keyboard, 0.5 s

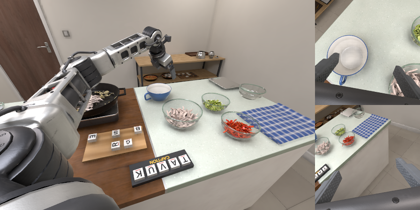R 366 83 -105, 27 57 78, 94 4 -35, 110. L 43 214 654, 31 82 49, 64 20 -74, 110. Base. Head 43 33. Camera 430, 0 54 84, 100 0 0

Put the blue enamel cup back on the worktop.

esc
